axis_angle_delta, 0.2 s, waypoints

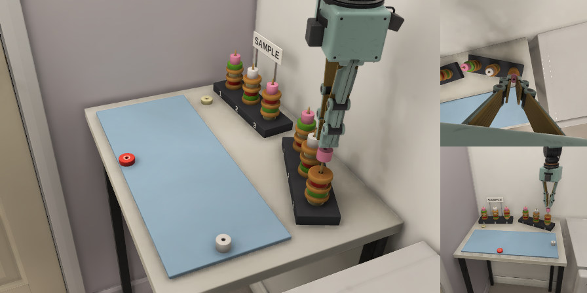R 252 -839 189, 0 0 -100, -93 38 0, 14. Camera -300 -356 659, 73 -36 -58, -42 -91 2

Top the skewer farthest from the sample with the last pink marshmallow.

position: 0.0 0.0 -1.5
